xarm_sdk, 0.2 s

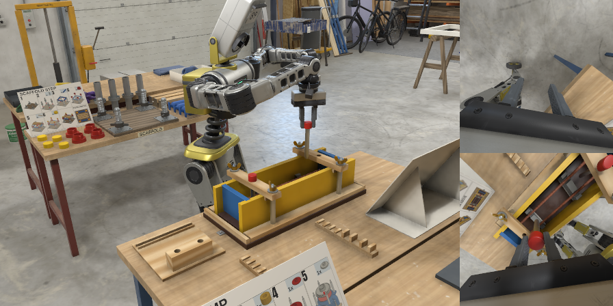R 438 -142 1103, 0 0 -100, -85 -53 0, 29. L 269 400 1031, 0 0 -100, 99 -15 0, 50. Base. Camera 857 -1526 1604, -43 81 -39, 89 45 -5
right.set_servo_cartesian([437.8, -142.1, 1102.7, -180.0, -0.2, -58.2])
right.set_gripper_position(224)
left.set_servo_cartesian([268.6, 399.5, 1030.8, 179.9, 0.0, 81.5])
left.set_gripper_position(389)
base.move(0.0, 0.0, 0.0)

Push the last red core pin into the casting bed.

right.set_servo_cartesian([457.6, -90.0, 1101.7, -179.6, 0.1, -58.2])
right.set_gripper_position(3)
left.set_servo_cartesian([268.6, 399.4, 1030.8, 179.9, 0.0, 81.4])
